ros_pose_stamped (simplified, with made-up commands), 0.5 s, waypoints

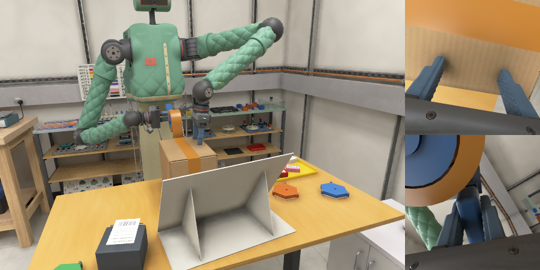R 435 15 270, 3 100 0, -36 1 -93, 22. L 708 59 217, 0 -15 -99, -100 3 0, 69. Base. Camera 1733 -238 570, -91 29 -30, 31 95 -3
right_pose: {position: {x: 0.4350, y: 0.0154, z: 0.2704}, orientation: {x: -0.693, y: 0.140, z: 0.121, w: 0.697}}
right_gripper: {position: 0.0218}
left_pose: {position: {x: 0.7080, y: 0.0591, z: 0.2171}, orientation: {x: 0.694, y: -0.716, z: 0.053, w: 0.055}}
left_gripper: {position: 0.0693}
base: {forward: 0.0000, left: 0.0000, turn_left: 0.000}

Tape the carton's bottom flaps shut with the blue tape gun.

right_pose: {position: {x: 0.4390, y: 0.0147, z: 0.2404}, orientation: {x: -0.693, y: 0.139, z: 0.121, w: 0.697}}
right_gripper: {position: 0.0000}
left_pose: {position: {x: 0.7058, y: 0.0589, z: 0.2146}, orientation: {x: 0.695, y: -0.715, z: 0.053, w: 0.056}}
left_gripper: {position: 0.0696}
base: {forward: 0.0001, left: 0.0000, turn_left: 0.000}
